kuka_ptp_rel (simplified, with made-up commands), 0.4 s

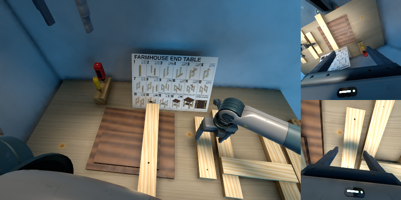R joints 54 37 -82 113 -122 88 62, 486 -156 105, 0 -1 -100, 22 -98 1, 103. L joints 124 66 -92 111 115 -111 50, 469 400 589, 0 0 -100, 0 100 0, 128. Torso joints 806. Base. Head 19 53. Camera 125 25 802, 57 19 -80, 32 -95 0

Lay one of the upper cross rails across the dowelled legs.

R: PTP_REL {A1 -3.17, A2 -0.88, A3 -1.26, A4 -4.22, A5 -3.42, A6 -4.07, A7 -2.09}
